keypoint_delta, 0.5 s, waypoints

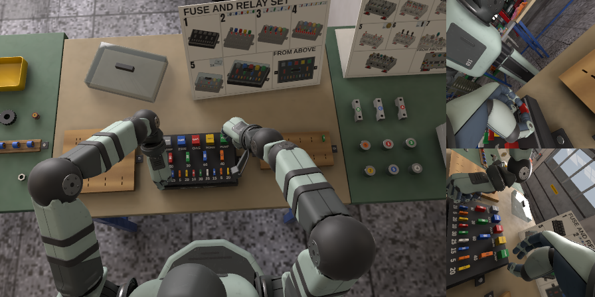R 22 884 306, 0 100 0, -61 0 79, 16, tips 12 25 104, 20 53 105, 5 53 105, -9 34 56. L -187 994 234, 0 100 -1, -28 1 96, 8, tips 14 -24 90, 15 -52 92, 5 -36 62, -8 -34 55. Base. Camera 1897, -1 95 31, 100 1 0

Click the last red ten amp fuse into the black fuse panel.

R500500500503500497497500504t500500500i500500500m500500500r500500500 L500501500502500492498500508t501495498i501506497m500500494r500500496 B500500500
